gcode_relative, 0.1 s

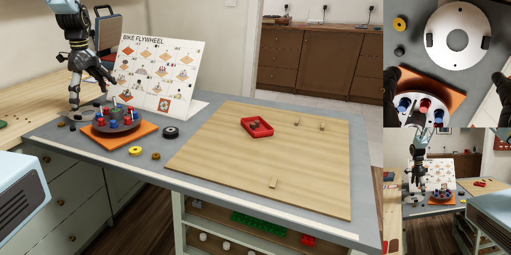R 754 230 92, 1 0 -100, 100 -3 1, 152, tips 0 -89 176, 30 124 157, 0 87 178, -30 125 157. Camera -69 -413 474, 84 25 -48, 28 -96 -2

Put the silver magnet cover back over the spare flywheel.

G91 G1 X4.7 Y8.1 Z-6.0 A0.0 B0.0 C0.0 S152.0
